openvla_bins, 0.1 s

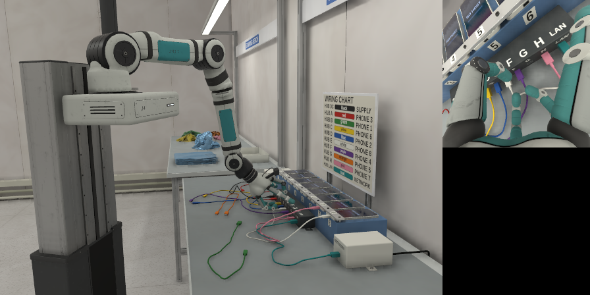R 229 216 1484, 72 66 20, -68 73 2, 35, tips 0 -25 133, 113 -37 129, 14 20 132, -16 22 133, -112 -37 129. Base. Camera 1366, -3 -99 -16

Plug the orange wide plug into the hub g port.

127 127 128 128 128 128 55 128 128 128 128 128 128 128 128 128 128 128 128 128 128 128 128 128 128
